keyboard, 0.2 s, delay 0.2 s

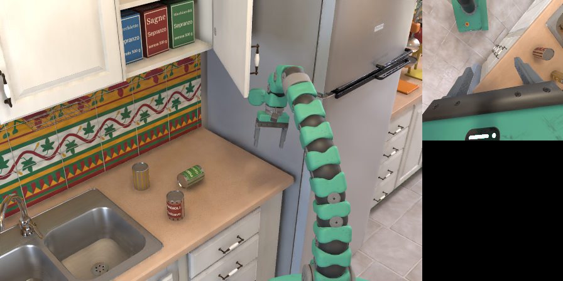R 211 971 1522, -11 98 -18, -99 -13 -11, 86. Camera 1377, 0 53 85, 100 0 0

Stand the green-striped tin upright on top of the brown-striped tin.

> a25 f25 w31 e2 j1
